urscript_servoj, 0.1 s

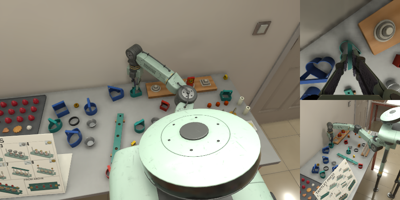R joints 32 100 -80 73 96 -102 -106, 829 48 78, 0 0 -100, -53 -84 0, 12. Torso joints 618. Base. Camera -55 132 969, 64 -13 -76, -18 -98 1
servoj([0.5640, 1.7377, -1.3926, 1.2665, 1.6788, -1.7869, -1.8480])
rq_move(230)
set_torso([0.618])
set_base([0.000, 0.000, 0.0000])

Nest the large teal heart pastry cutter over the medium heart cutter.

servoj([0.5531, 1.7681, -1.3646, 1.2327, 1.6923, -1.8252, -1.8618])
rq_move(234)
